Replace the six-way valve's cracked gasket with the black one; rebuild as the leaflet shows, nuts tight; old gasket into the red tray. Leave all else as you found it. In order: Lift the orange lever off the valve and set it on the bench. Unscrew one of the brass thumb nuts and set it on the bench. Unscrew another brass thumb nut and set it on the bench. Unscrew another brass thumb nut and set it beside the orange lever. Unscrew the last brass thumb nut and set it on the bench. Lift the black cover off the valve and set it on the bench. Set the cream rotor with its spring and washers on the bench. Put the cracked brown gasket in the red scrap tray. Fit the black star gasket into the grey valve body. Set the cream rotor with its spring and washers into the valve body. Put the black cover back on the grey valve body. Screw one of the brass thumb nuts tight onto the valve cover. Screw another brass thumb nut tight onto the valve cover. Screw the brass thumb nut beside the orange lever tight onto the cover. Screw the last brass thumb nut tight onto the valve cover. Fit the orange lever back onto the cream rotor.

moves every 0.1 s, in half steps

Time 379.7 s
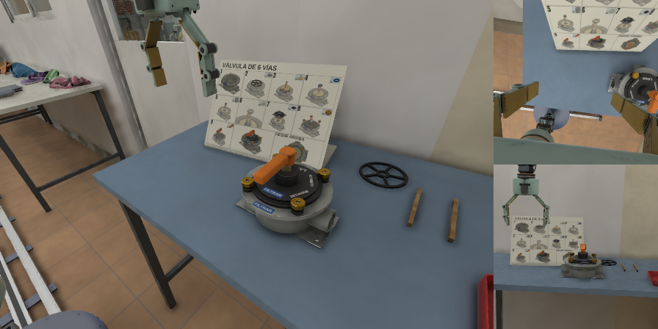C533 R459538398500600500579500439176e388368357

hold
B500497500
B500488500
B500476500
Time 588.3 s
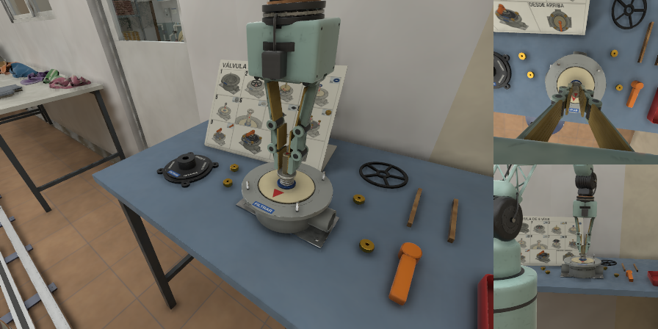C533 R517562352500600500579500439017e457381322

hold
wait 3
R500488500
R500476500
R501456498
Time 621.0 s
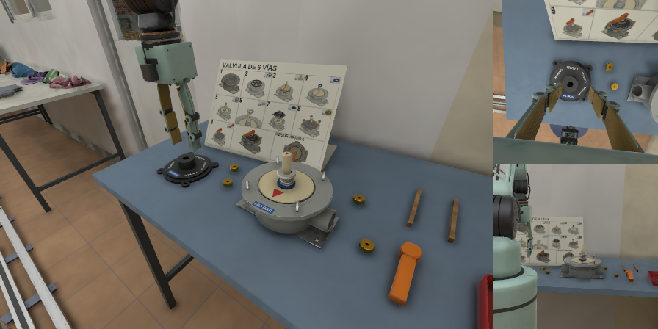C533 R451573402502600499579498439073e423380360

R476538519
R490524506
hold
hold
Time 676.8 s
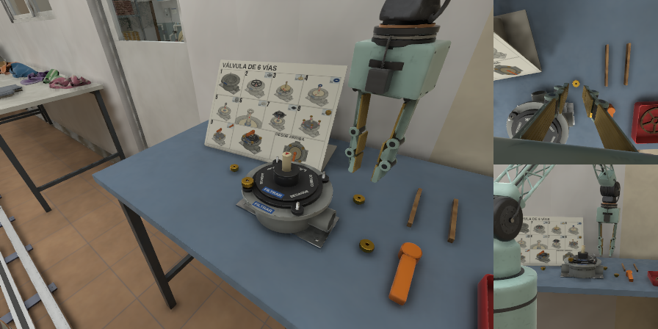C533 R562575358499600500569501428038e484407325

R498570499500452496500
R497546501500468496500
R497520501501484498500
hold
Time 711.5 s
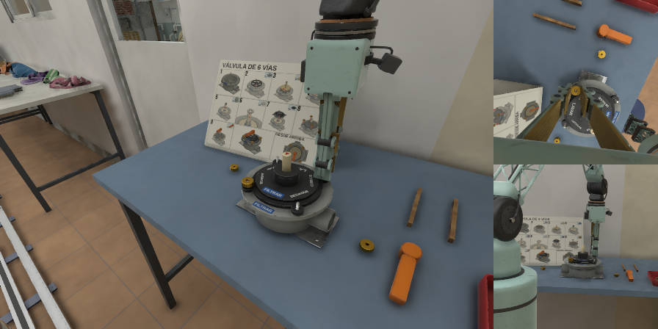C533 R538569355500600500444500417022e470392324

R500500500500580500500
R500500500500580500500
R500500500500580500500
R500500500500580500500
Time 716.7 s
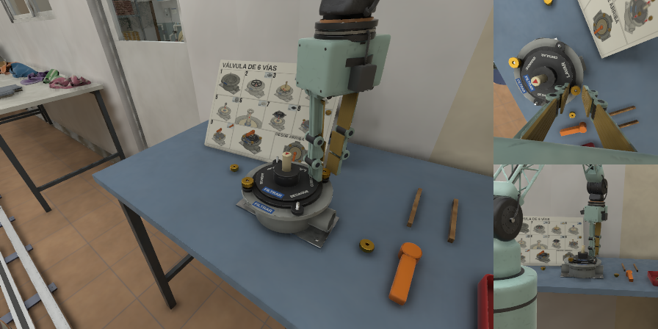C533 R538569355500600500588500547035e470392324

R500500500500454500477
R500500500500476500500
R500500500500492500500
hold
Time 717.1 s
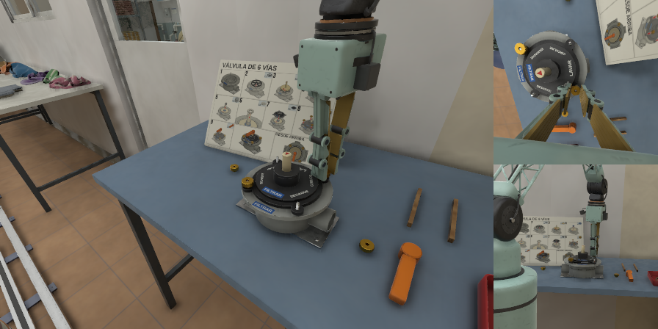C533 R538569355500600500580500561022e470392324

hold
hold
hold
R500500500500510500500
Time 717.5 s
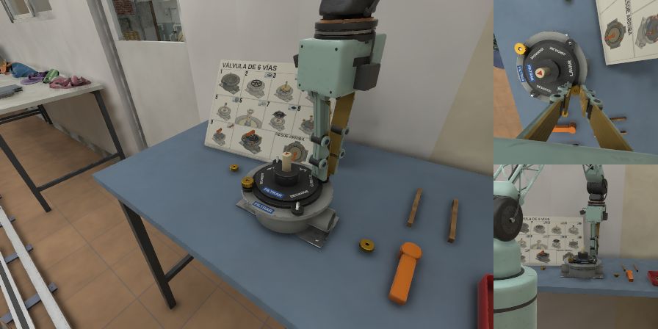C533 R538569355500600500580500560022e470392324

R500500500500524500500
R500500500500546500500
R500500500500566500500
R500500500500576500500
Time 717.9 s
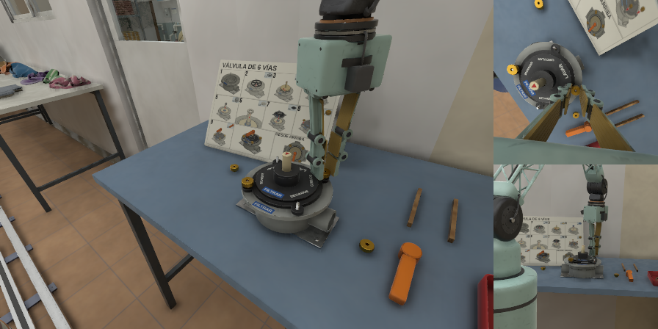C533 R538569355500600500597500524022e470392324

R500500500500580500500
R500500500500580500500
R500500500500580500500
R500500500500580500500
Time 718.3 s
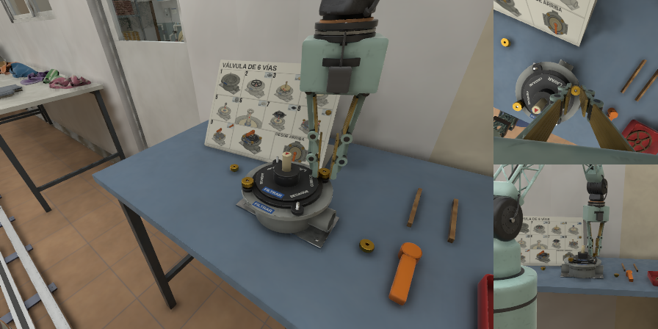C533 R538569355500600500593500463022e470392324

R500500500500580500500
R500500500500582500500
R500500500500582500500
R500500500500580500500
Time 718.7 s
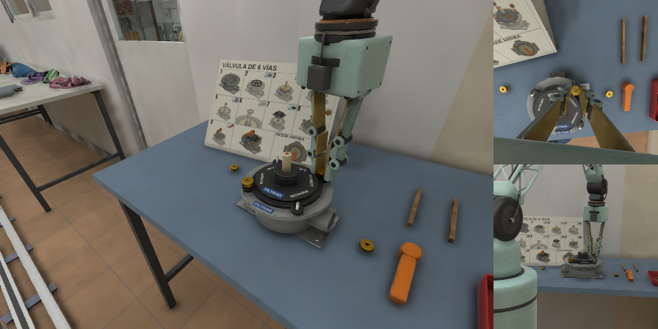C533 R538569355500600500554500416022e470393324

R500500500500580500500
R500500500500580500500
R500500500500580500500
R500500500500580500500
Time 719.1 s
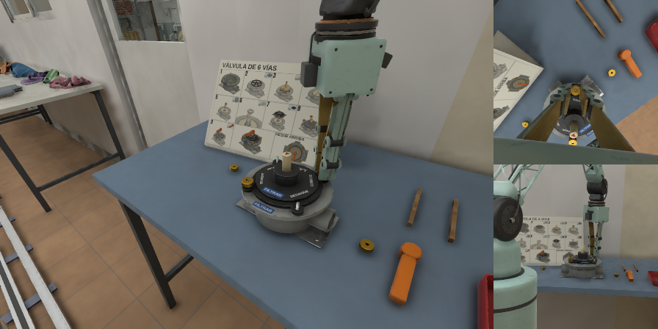C533 R538569355500600500496500400022e470393324

R500500500500580500500
R500500500500582500500
R500500500500582500500
R500500500500580500500
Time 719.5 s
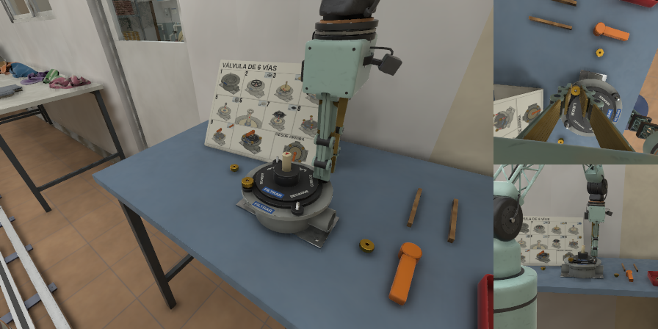C533 R538569355500600500438500421022e470393324

R500500500500580500500
R500500500500580500500
R500500500500580500500
R500500500500580500500
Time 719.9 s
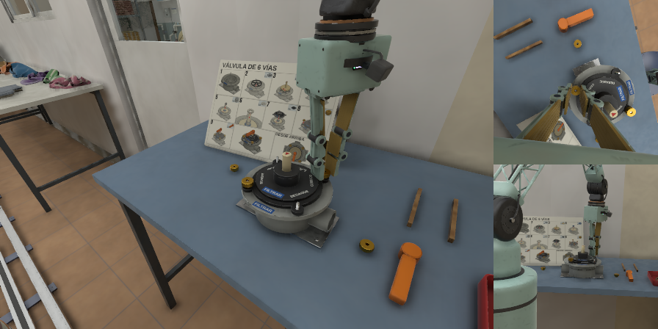C533 R538569355500600500404500471022e471393324

R500500500500580500500
R500500500500580500500
R500500500500574500500
R500500500500556500500
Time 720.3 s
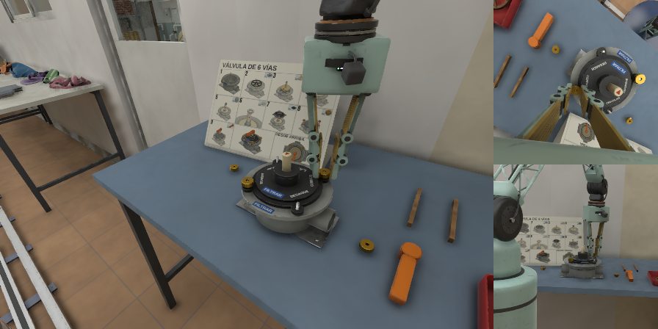C533 R538569355500600500403500525023e471393324

R500500500500538500500
hold
hold
R500500500500504500516
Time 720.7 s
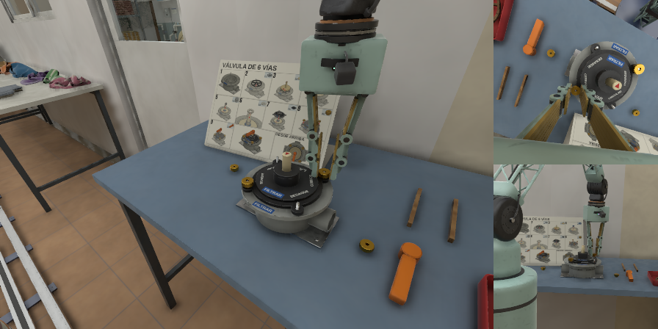C533 R538569355500600500406500535023e471393324

hold
hold
hold
R500500500500500500500
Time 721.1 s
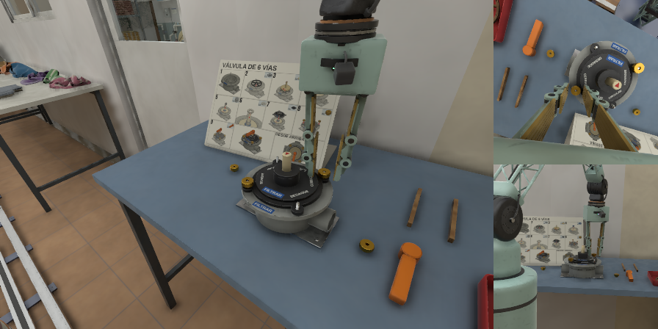C533 R538569355500600500407500537039e471393324

R500496500500492500500
R500492500500480500500
R500482500500460500500
R500472500500442500500
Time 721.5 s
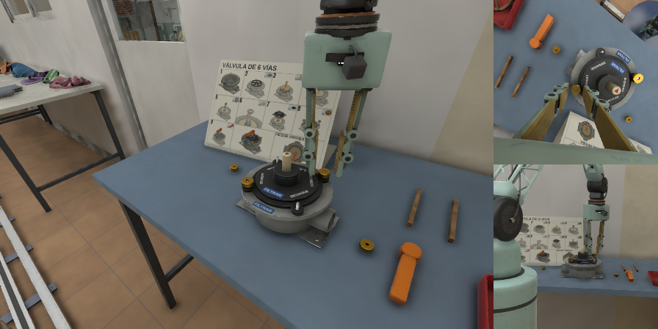C533 R538567355500600500401500515039e469391324

R502468496500430500500
R505470491500426500500
R509480482500424500500
R514490473500426500500
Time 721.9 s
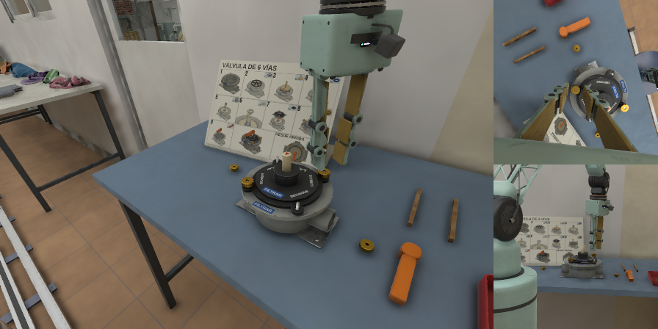C533 R539561352500600500409500459039e467388321

R519502463500426500500
R522510453499426502500
R524516449500428500500
R526522450500430500500
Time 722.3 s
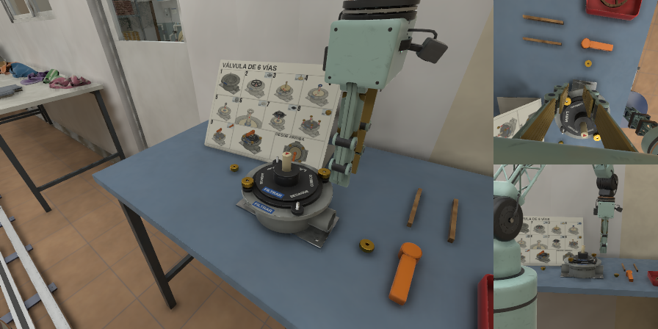C533 R544564342500600501444501417039e471389316

R524526449498430499500
R524528449498428499500
R521530450498428499500
R522536453499426497500
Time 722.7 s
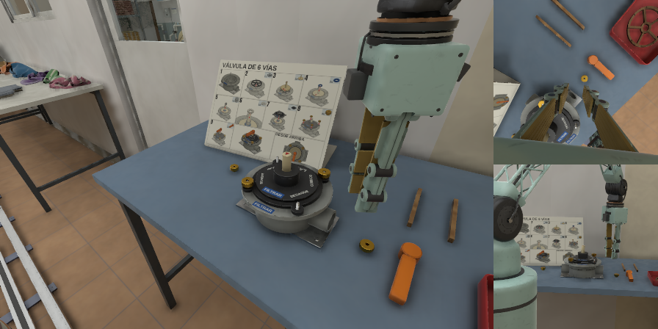C533 R549570331499600501496501400039e477394310

R521540459499426497500
R516542465498426499500
R512544477498424499500
R507540490499428497500
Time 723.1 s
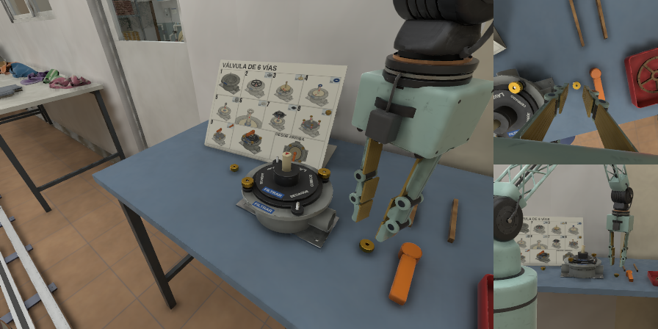C533 R553580325499600500551501414039e484400307

R502530496499438497500
R500520500499454497500
R500512500499472497500
hold
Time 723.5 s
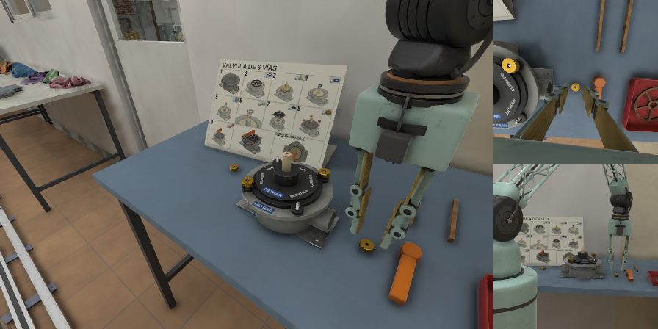C533 R553584325500600500574500433039e486403308

R498502499500498500500
hold
R500500500
R500502500
R500510500
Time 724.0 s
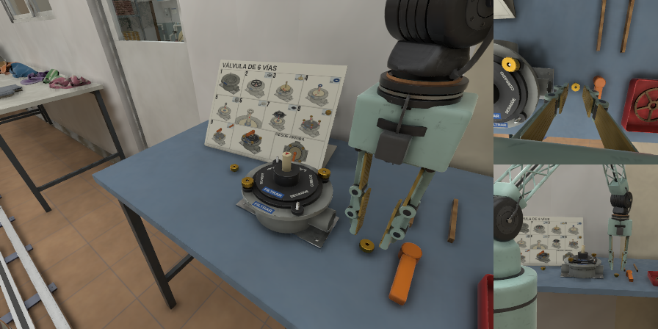C533 R552584325500600500574500433039e486403308

R498520499
R498530499
R500534500
R500528500
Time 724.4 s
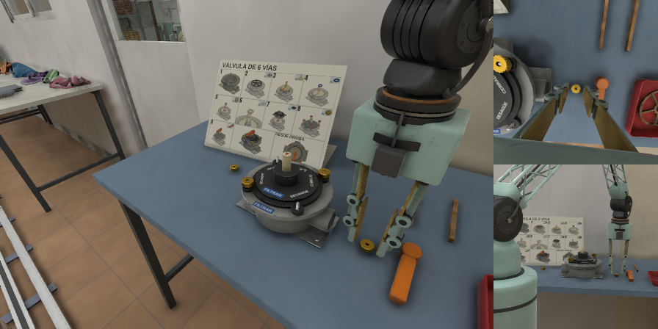C533 R552590325500600500574500433039e489406308

R500516500
R500506500
hold
hold
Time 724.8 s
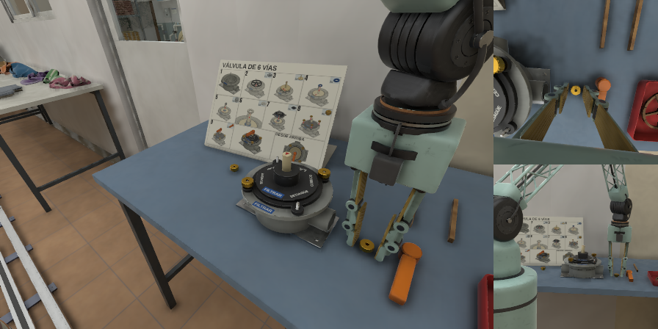C533 R552592325500600500574500433039e490408309

R500500500500500500473
hold
hold
hold
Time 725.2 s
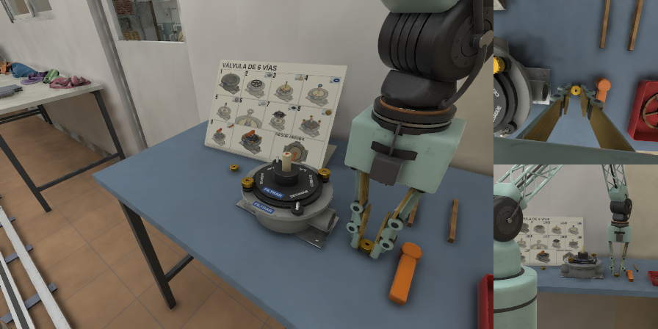C533 R552592325500600500574500433022e490408309

hold
hold
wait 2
R500494500500490500500
R500486500500478500500
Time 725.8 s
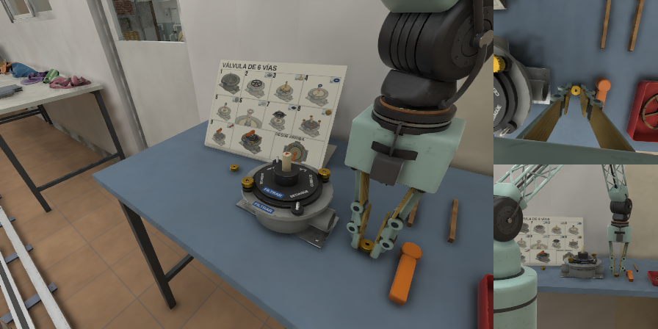C533 R552592325500600500576500435022e490408309

R500474500500458500500
R498466499500440500500
R496456500500432500500
R492452503499428502500
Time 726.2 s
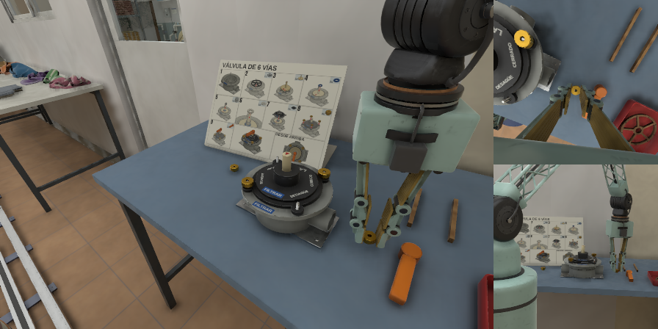C533 R552584325501600500596500471022e486403308

R479450505499426502500
R464448508499424502500
R452450511500424500500
R446456513499426502500
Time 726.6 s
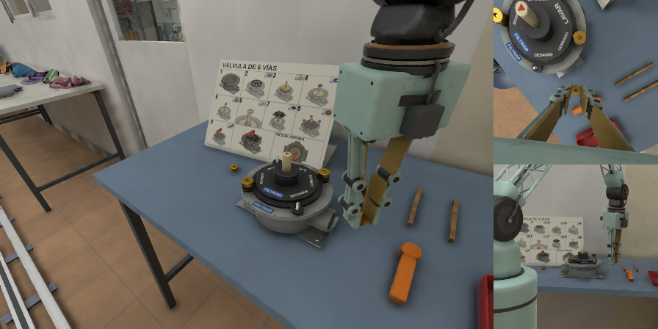C533 R545573326501600500596499529022e477393307

R443462514498426504500
R442464513500424504500
R440466512501424503500
R442468513501426503500
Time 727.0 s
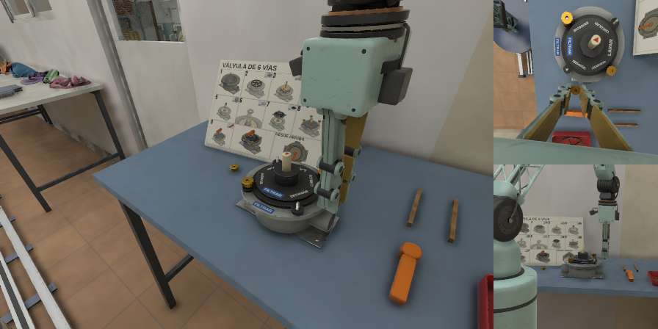C533 R532565329501600500565499576022e466384308

R443476514498426504500
R452484511498426504500
R461496509500428504500
R472506506501436503500
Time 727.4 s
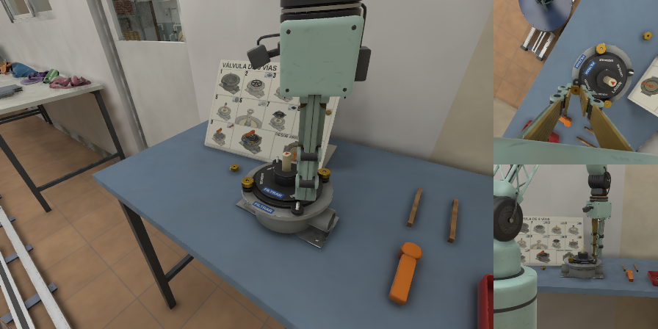C533 R521561331501600500514500599022e459378310

R487514504501452503500
R495512502499470502500
R500506500500486500500
hold
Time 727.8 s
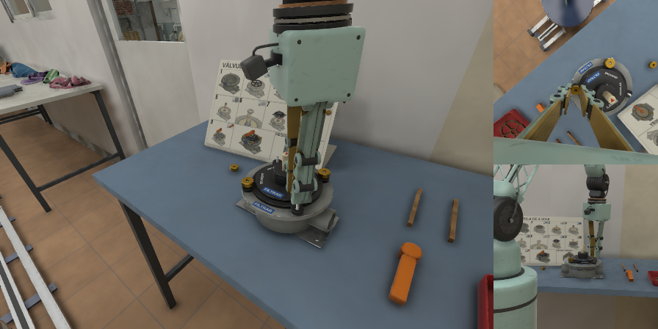C533 R519564332500600500488500599022e460379311

hold
hold
R500504500
R500506500
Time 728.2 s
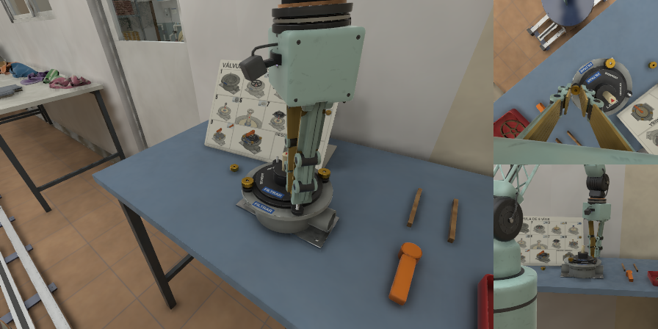C533 R519564332500600500488500599022e460379310

R502510501
R503510499
R501514498
R500514500
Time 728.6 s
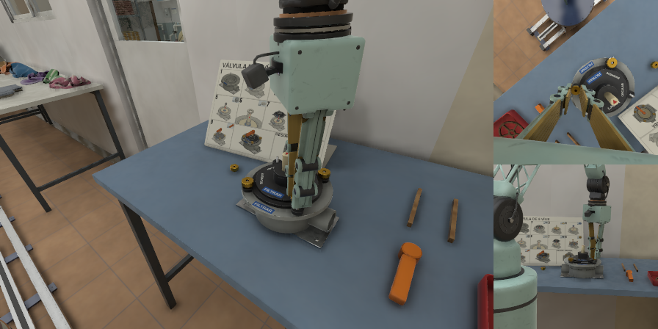C533 R520566332500600500488500599022e462381311

R500514500
R500512500499502502500
R498508499500514500500
R498504499500530500500
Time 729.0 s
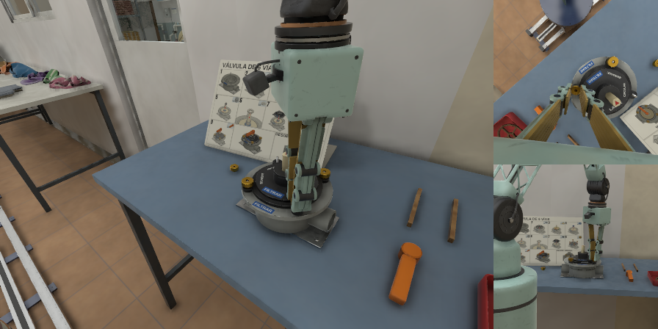C533 R520568332500600500492500600022e463382311

R498504499500552500500
R498504499500572500500
R498504499500582500500
R498504499502582501500
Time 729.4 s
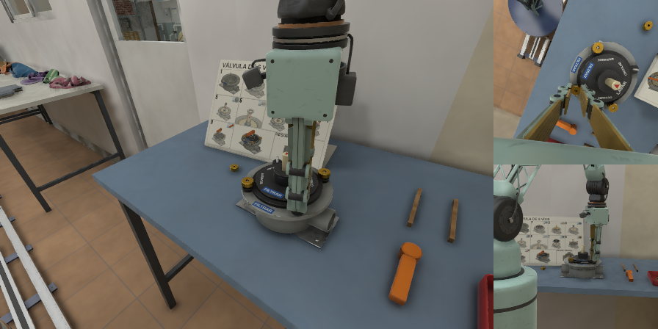C533 R520568332501600500541500591022e463382312

R498504499502582501500
R500504500500582500500
R500504500499582502500
R500504500502582501500
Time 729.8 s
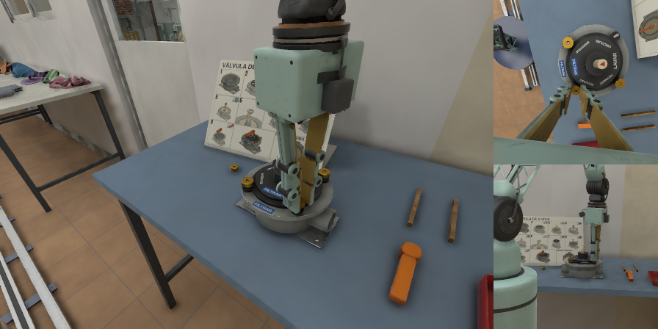C533 R520568332500600500586500551022e463382311

R500504500500584500500
R500504500500584500500
R500504500500582500500
R500504500502582501500
